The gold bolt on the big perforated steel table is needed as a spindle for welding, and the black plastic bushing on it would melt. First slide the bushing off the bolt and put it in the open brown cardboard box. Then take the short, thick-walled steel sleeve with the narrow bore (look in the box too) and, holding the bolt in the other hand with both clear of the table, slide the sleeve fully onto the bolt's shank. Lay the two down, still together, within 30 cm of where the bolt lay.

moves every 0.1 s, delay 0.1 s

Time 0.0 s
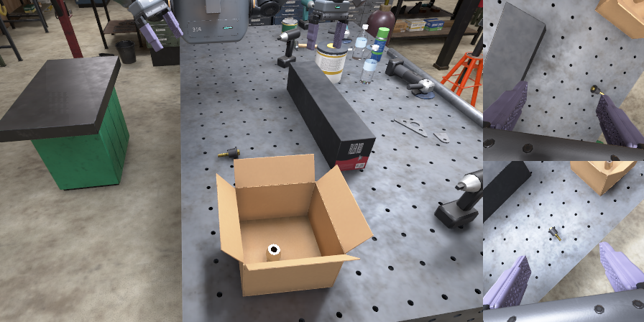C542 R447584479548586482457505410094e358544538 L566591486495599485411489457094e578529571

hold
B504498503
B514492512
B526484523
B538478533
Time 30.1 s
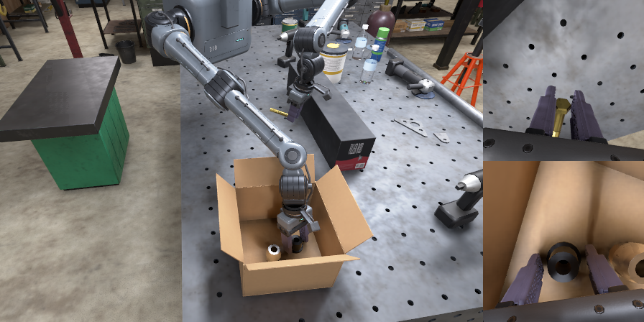C542 R543698378513597480419498441058e488608451 L549657487486599510442500419023e589564544

R499478499
R496471497
R484473490
R470482483
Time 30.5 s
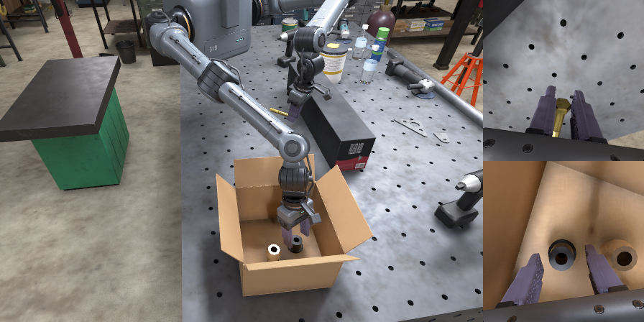C542 R541688377513597480419498441058e485599445 L549657487486599510442500419023e589564544

R466491480501500499500
R471496483
R479499488500500499500
R488499492500500499500
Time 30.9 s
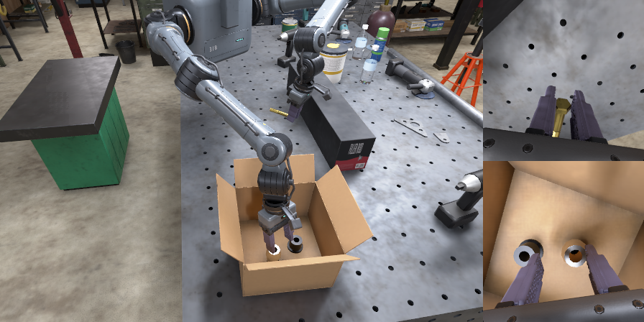C542 R528684369514597480419499441058e471592436 L549657487486599510442500419023e589564544

R494500496
hold
hold
hold
R500504500
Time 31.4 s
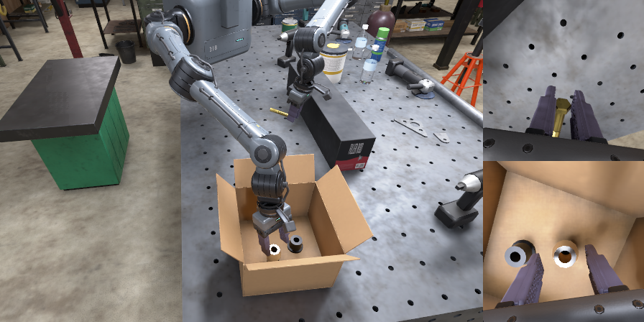C542 R525684368514597480419500441058e468591435 L549657487486599510442500419023e589564544

R500509500
R500516501
R500521500
R500522500
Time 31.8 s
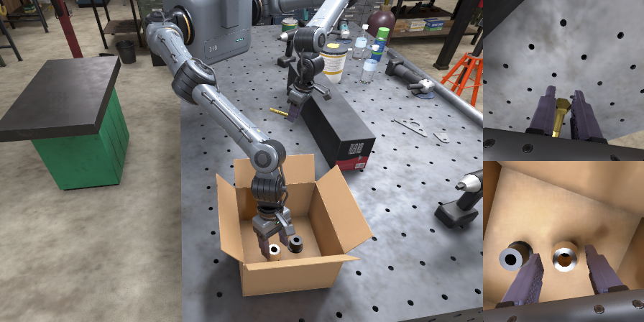C542 R525690368514597481419500441058e469594435 L549657487486599510442500419023e589564544

R500518500
R500512500
R500508500
R500505500
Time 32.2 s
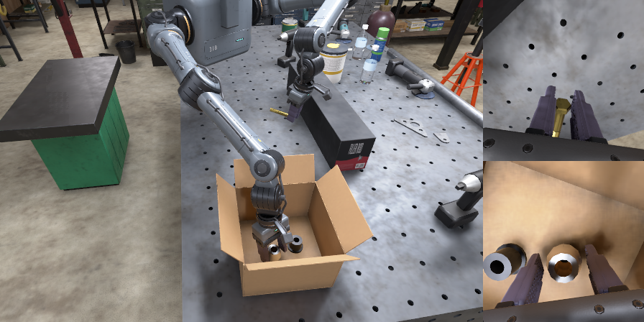C542 R525696368514597481419500441058e472601438 L549657487486599510442500419023e589564544

hold
hold
R500499500500500500460
R500499500500500500460
R500500500500500500460
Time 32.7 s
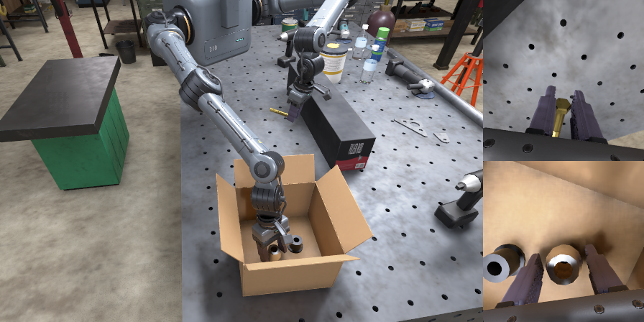C542 R525697368514597480419500441058e473602438 L549657487486599510442500419023e589564544

hold
R500500500500500500460
R500500500500500500490
R500500500500500500490
R500500500500500500490
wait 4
R500494500 L498500498500498500500
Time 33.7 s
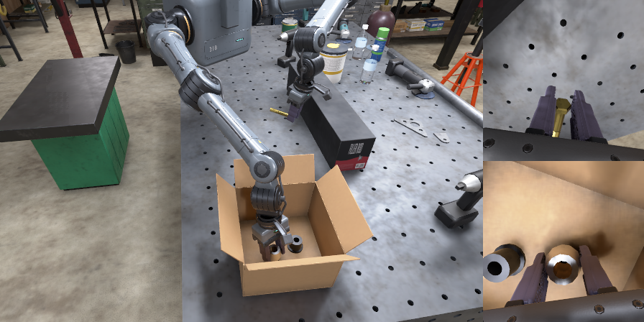C542 R525697368514597480419500441044e473602438 L549657487486599510442500419023e589564544

R500486500 L496500496500495500500
R500470499 L494500493500492500500
R501456501500500499500 L494501492500490500500
R499449506502500497500 L493501491500489501500
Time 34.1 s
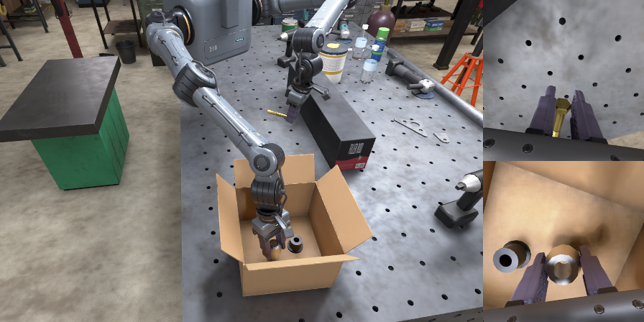C542 R525689368514597480419500441044e469596436 L547657486486599509449500414023e589565543

R497448514503500496500 L492501491500489501500
R496448521504501494500 L492501492500489500500
R496449525505501492500 L493501492500490500500
R494451528506501491500 L493501492500490500500
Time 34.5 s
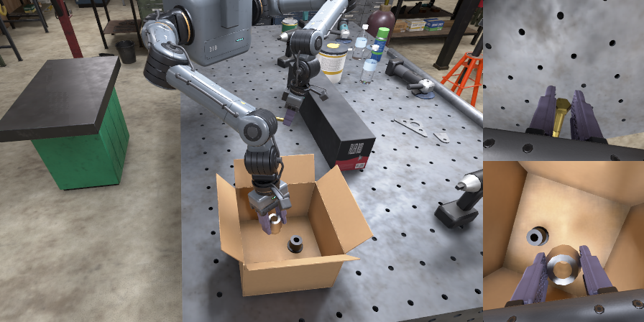C542 R524667375522596484419509442044e454580430 L544658482484599506465500406023e588568541

R493452530507500490500 L493500491500489500500
R492453531508501489500 L493501492500489500500
R490456533509501488500e450489502 L492501492500489500500
R488460535510501486500 L492501492500489500500
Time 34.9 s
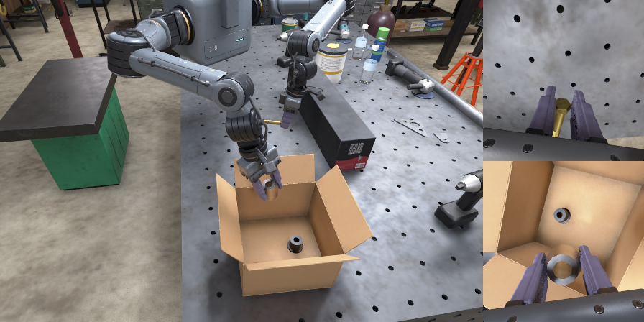C542 R521646389537593493421527445044e433572429 L540659479483599503481500402023e587570539

R486465535510501485500 L493501491500490501500
R485472533510501485500 L494501491500490501500
R485478532511501484500 L493501492500489500500
R484485532511501484500 L492501492500489500500
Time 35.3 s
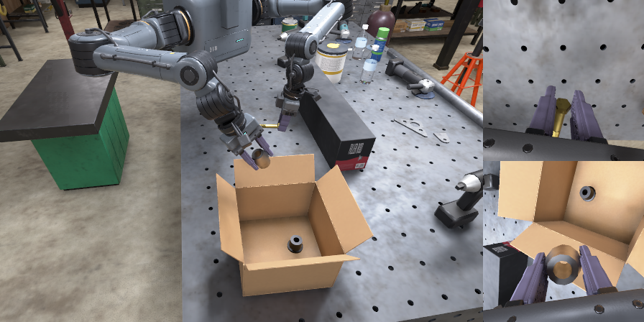C542 R515633404556583504429551451044e410573432 L537659475483598500497500400023e585572537

R484490530511502484500 L493501492500490500500
R485496529511502484500 L494500492500489500500
R484500528510501484500 L493500492500489500500
R484505528510501484500 L493501491500490500500
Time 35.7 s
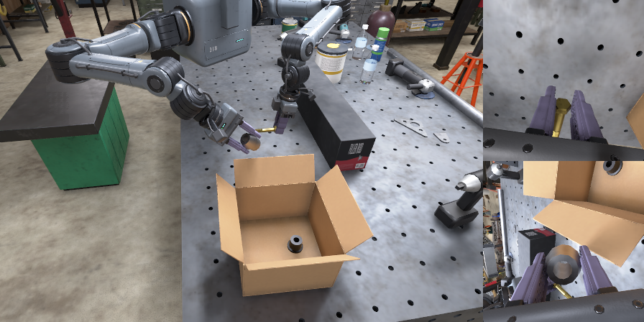C542 R508630417574565514443573462044e390582440 L534660471483599498514500401023e583574534

R484509527511501485500 L493501491500490500500e494500494
R484514528511501485500 L493501492500489500500
R484517527510501484500 L493501492500489500500
R484521528510502484500 L493501492500489501500
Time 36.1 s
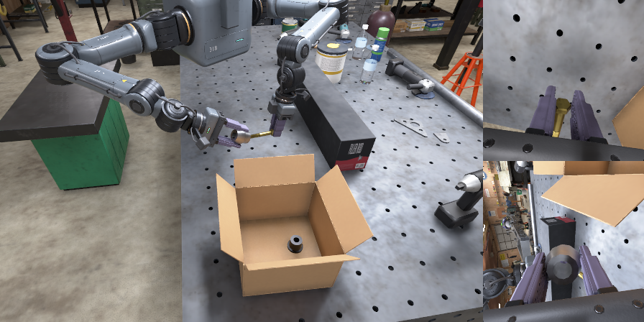C542 R502635430587544521461589475044e375588451 L531660468484599495530500405023e581575532

R485525528510502484500 L493500491499490501500
R487529529510501485500 L494500493499492500500
R487532529510501485500 L496500495500494500500
R489532527509501486500 L498500497500496500500
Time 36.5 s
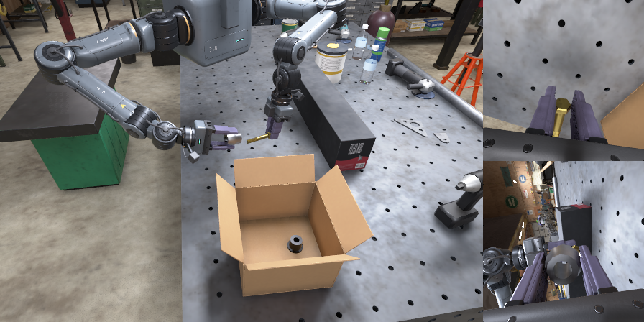C542 R496647443595519523483598490044e370590457 L528661465485598492543500410023e579577530

R492529524507501488500
R495521517505501491500
R497512510503501495500
R499504504e504506499
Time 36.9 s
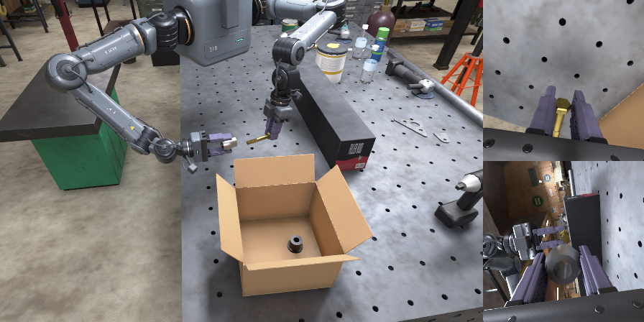C542 R492659452597501523499600500044e377595450 L527661464485599492545500411023e578577529

R500500500500500499500e500503501
R500499499e501501500
Re502501500
hold
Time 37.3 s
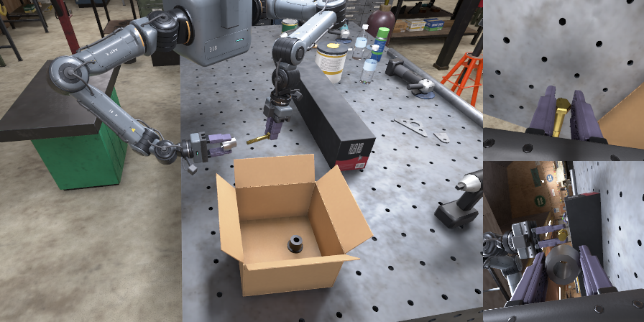C542 R492659453597500522500600500044e378596449 L527661464485599492545500411023e578577529

hold
R505499498
R511499496
R517499494500499499500
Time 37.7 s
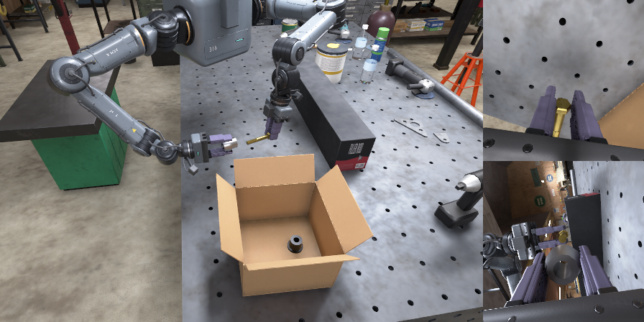C542 R494660452597500522500600500044e379597448 L527661464485599492545500411023e578577529

R520499494
R518499497
R514499502
R511499505
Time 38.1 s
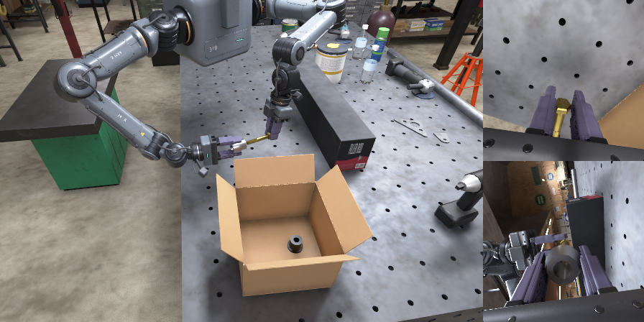C542 R501660450597500523500600500044e384599445 L527661464485599492545500411023e578577529

R511499506
R513499507
R516499508
R518499510
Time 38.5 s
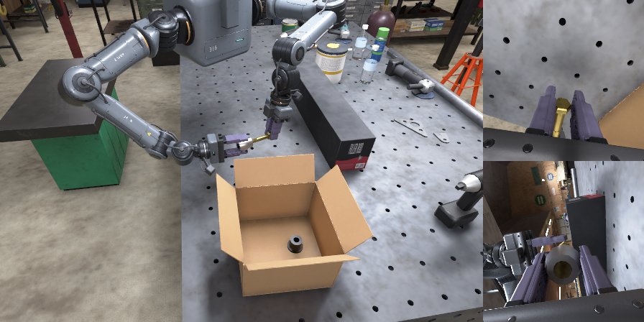C542 R507660453597500523500600500044e387601443 L527661464485599492545500411023e578577529

R520499511
R520499511
R519499510
R516499509
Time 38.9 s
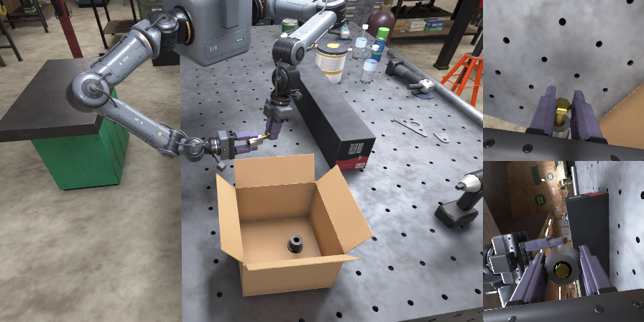C542 R516660458597500523500600500044e393604440 L527661464485599492545500411023e578577529

R513499508
R510499505
R507499503
R503499501
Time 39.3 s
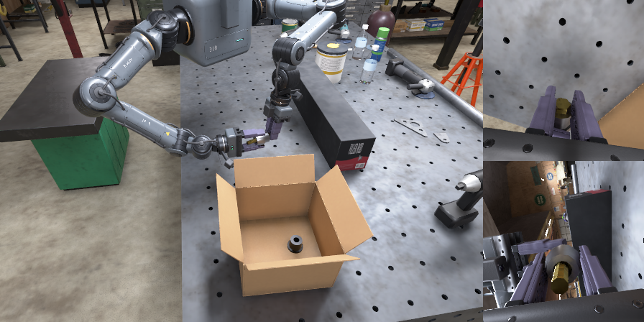C542 R521660460597500523500600500044e398607438 L527661464485599492545500411023e578577529

hold
hold
L499500499500500500534
hold
hold
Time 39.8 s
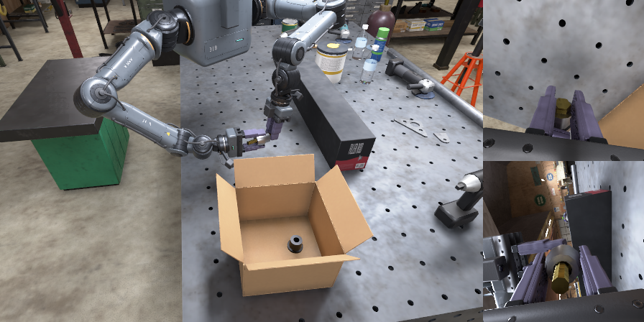C542 R521660461597500523500600500044e398607438 L528661464486599493545500411023e578577529

hold
hold
hold
hold
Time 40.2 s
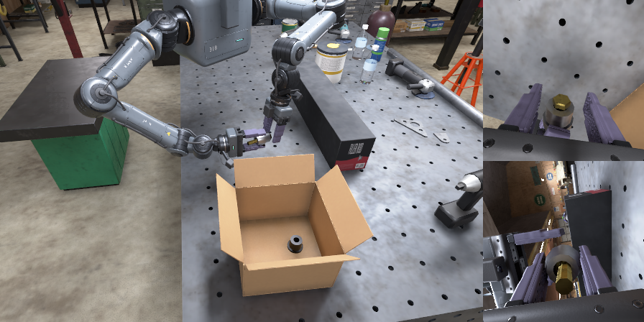C542 R522660461597500523500600500044e398607438 L527661464485599492545500411057e578577529

hold
L499500499499500501500
L496500498499500503500
L492501496498500505500
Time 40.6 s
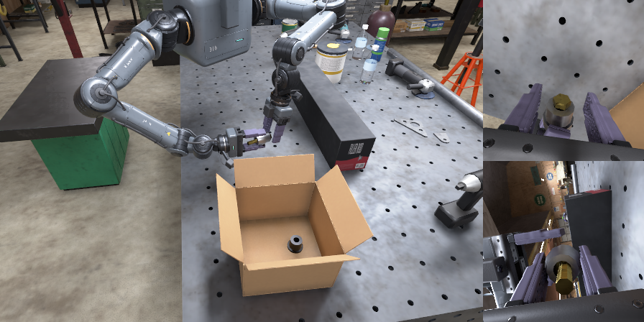C542 R522660461597500523500600500044e398607438 L527661464484598492545500411057e578577529

L488501493496500508500
L485502492494500510500
R501498500 L485502491494500510500
L487501492495499508500
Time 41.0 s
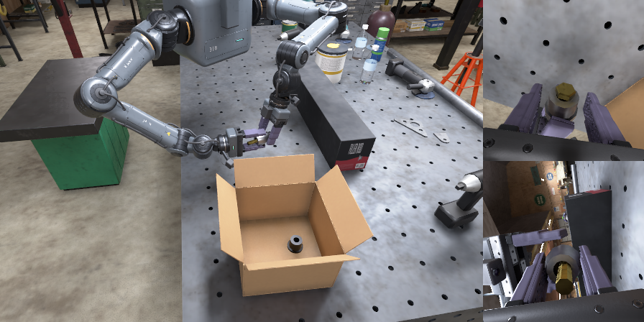C542 R522660461597500523500600500044e398607438 L521662461472595486545500411057e581582531

L491501494497499506500
R500499500 L495501497498500504500
hold
hold
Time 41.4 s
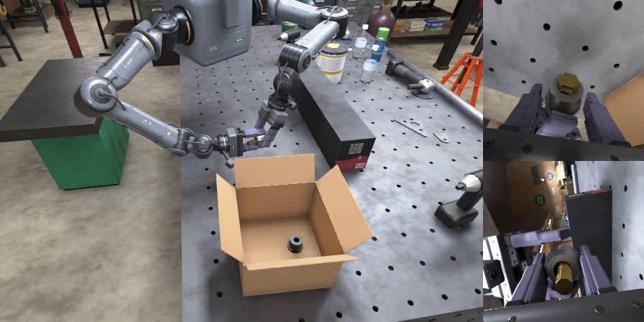C542 R522660461597500523500600500044e398607438 L518662459464592482546500411057e583586533

L500500500500500500460
L500500500500500500460
L500500500500500500460
hold
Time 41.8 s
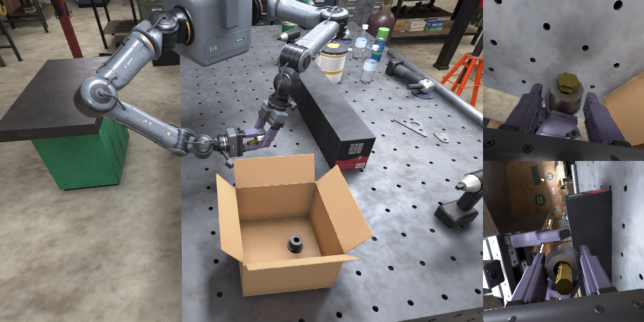C542 R522660461597500523500600500044e398607438 L518662459464592481546500411057e583587533

L500500500500500500460
L500500499500500500460
L500500499500500500490
L500500499500500500490
L500500500500500500490
hold
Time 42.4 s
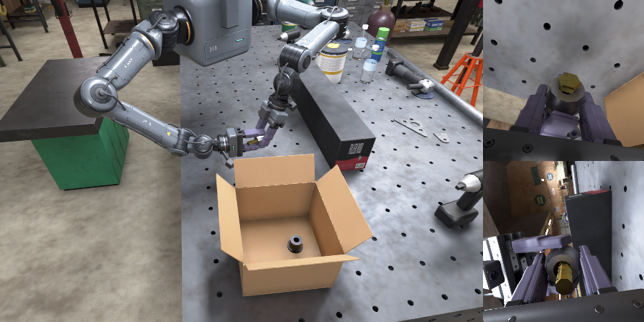C542 R522660461597500523500600500044e398607438 L517662459464592482546500411044e583587533

hold
hold
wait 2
R500499500500500500514
hold
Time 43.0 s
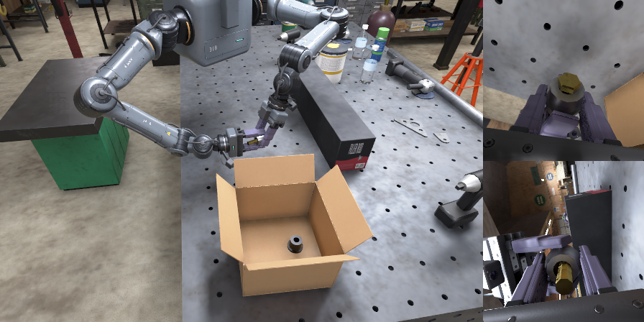C542 R522660461597500523500600500044e398607438 L517662459464592482546500411044e583587533

hold
hold
hold
L500498499
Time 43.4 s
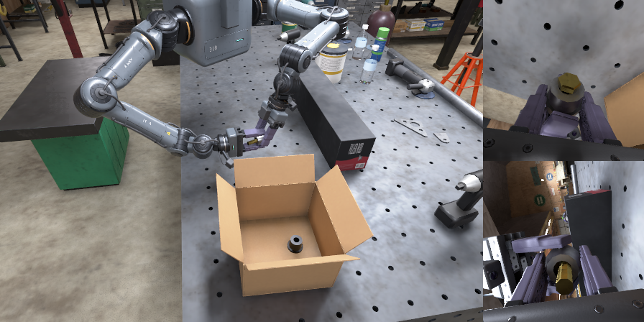C542 R522659461597500523500600500051e398607438 L518663460464592482546500411044e583587533

L500497499
hold
R498501498
R494501496
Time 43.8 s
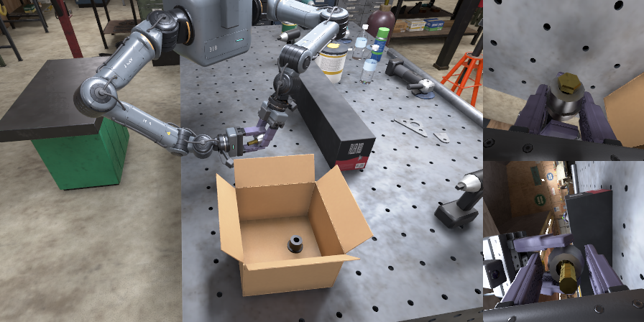C542 R522659461597500523500600500058e398607438 L517663459464592482546500411044e583587533

R487500493
R479500489
R473500485 L502501500500500499500
R469500482 L504506501501500498500
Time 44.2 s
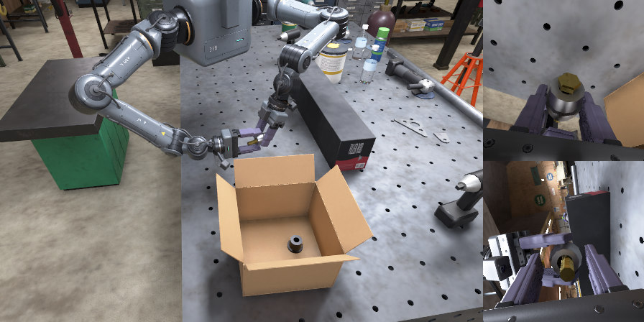C542 R516659458597500523500600500058e394605440 L517663459464592482546500411044e583587533

R469497482 L509515502502500496500
R472492484 L515526504504500493500
R478491488 L520536506505500491500e492504491
R485493492 L523541506505500490500
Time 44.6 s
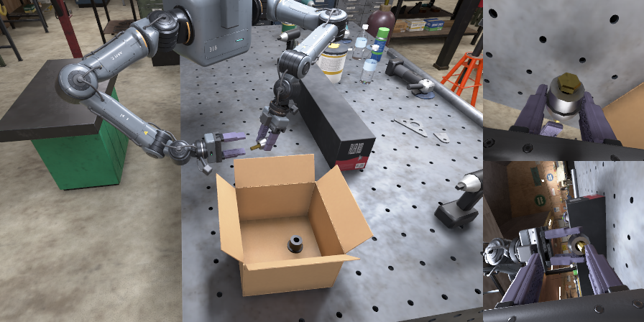C542 R503658451597500523500600500058e384599445 L521670460470594485546500411044e581588531

R493496496 L521540505504500492500
R498498498 L514534503501500498500
L507528501498500504500
L503522501496500507500
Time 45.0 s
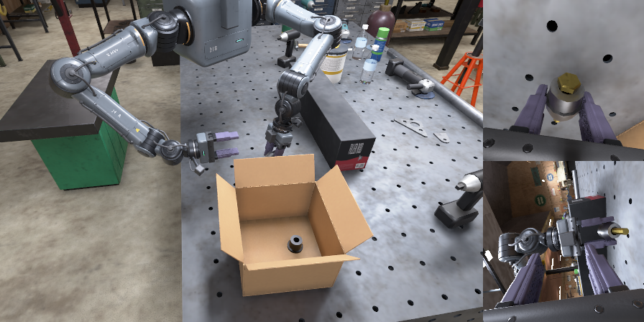C542 R498656449597500523500600500058e380597447 L529688462480597490545500411044e578594529

L500516500495500508500
L500511499495500508500
L500508499496500507500
L499506499496500507500
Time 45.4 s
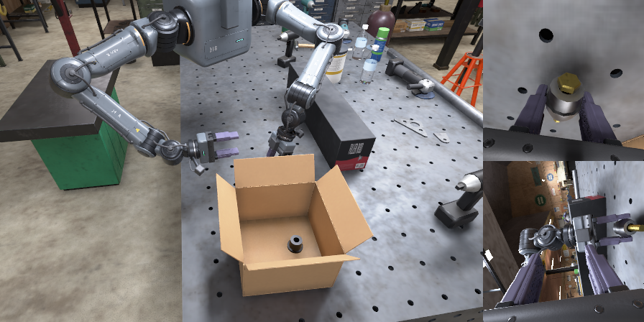C542 R498656449597500523500600500058e380597447 L530697462469594484545500411044e583602535

L499504499496500507500
L500503500497500506500
L501503500498500504512
hold
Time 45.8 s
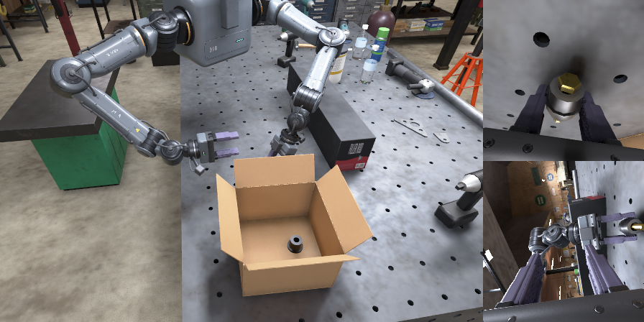C542 R498656449597500523500600500058e380597447 L530699462459589479545500411044e586607539

hold
hold
hold
hold
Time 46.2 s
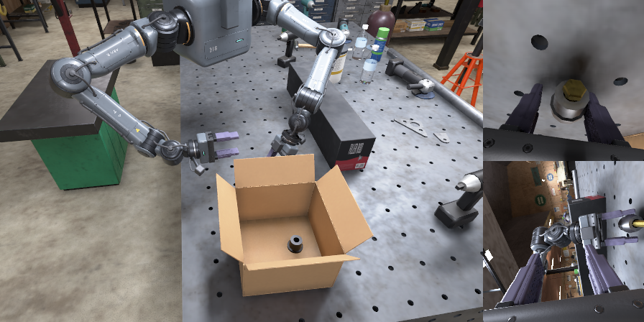C542 R498656449597500523500600500058e380597447 L530700462458588479545500411056e586608540

hold
hold
L501494501
L502487502
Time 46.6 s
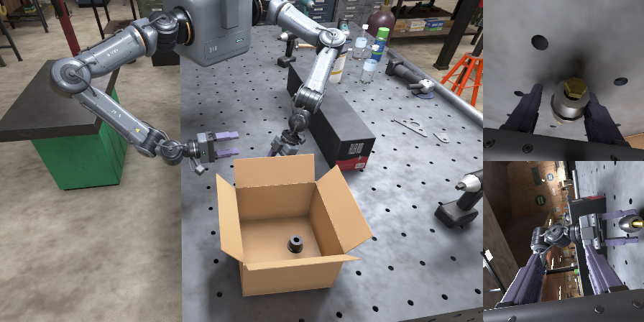C542 R498656449597500523500600500058e380597447 L530700462458588479545500411056e586608540

L507477504e509483506
L511469506
L516465507
L516468509
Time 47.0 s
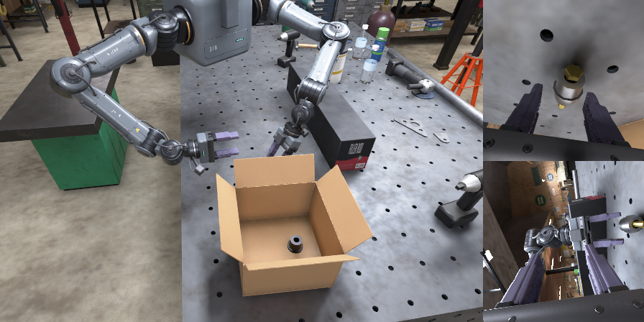C542 R498656449597500523500600500058e380597447 L533690464458588479545500411056e590601542

L513477508
L508486505
L503494502
L501498500
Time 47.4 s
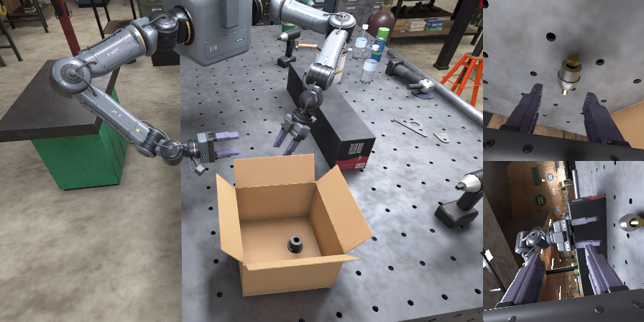C542 R498656449597500523500600500058e380597447 L538680467458588478545500411056e595595547

hold
hold
L503506501501500498460
L508513502503499495460
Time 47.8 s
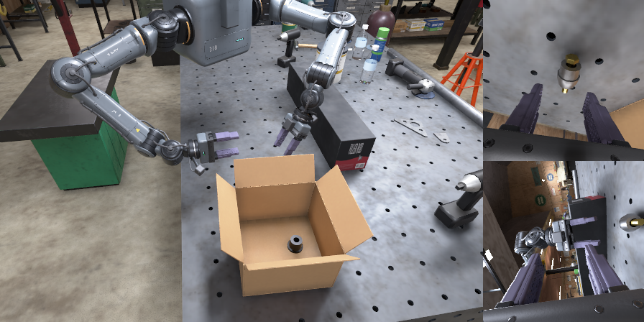C542 R498656449597500523500600500058e380597447 L539679467458588479545500411056e595595547

L514523504505498492460
L518531504506498489500
L513534503504499492464e490506487
L506531500502499496500
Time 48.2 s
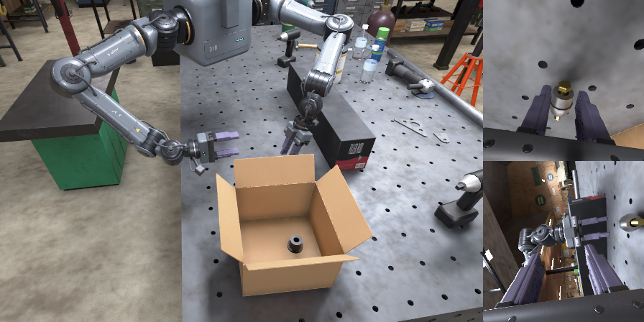C542 R498656449597500523500600500058e380597447 L545690468470594484547500412027e592596543

L501522499
L497512498500500499500
L495505498
L495501497
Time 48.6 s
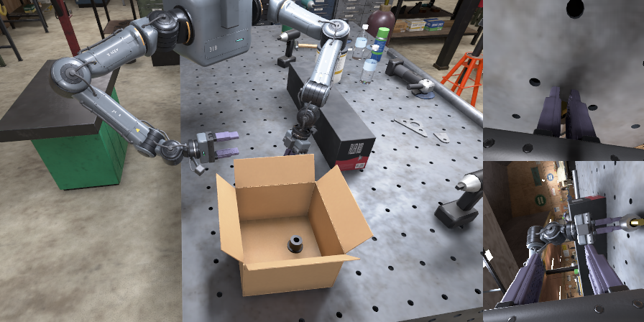C542 R498656449597500523500600500058e380597447 L545699468473595485548500412013e589600540

L496500497
L496500498
hold
hold
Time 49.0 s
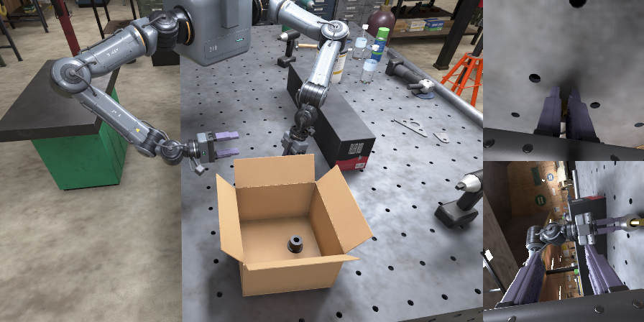C542 R498656449597500523500600500058e380597447 L543699467473595485548500412013e588601539

hold
L502495501
L504488502500500500540
L503478501500500500540
L500470500500500500540
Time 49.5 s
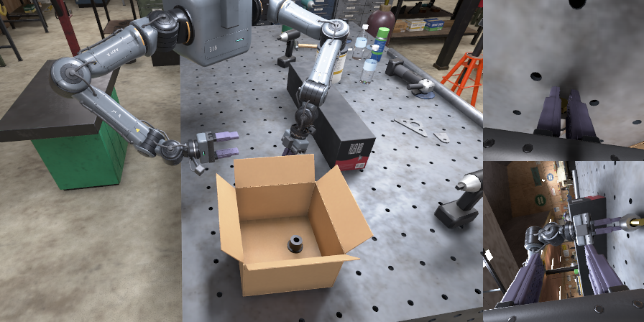C542 R498656449597500523500600500058e380597447 L544696467473595485548500412013e588599540

L497466498500500500540
L494467496500500500540
L494475497500500500530
L496485498
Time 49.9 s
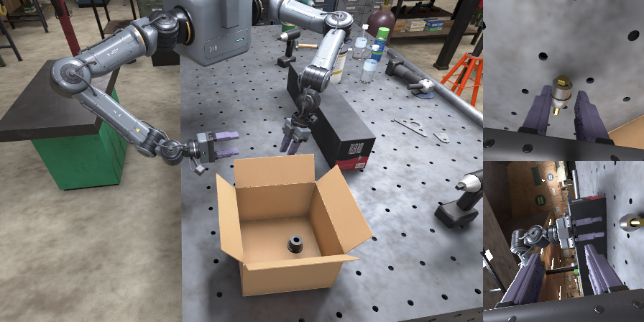C542 R498656449597500523500600500058e380597447 L543682466473595485548500412040e590592541

L498493499
hold
hold
hold
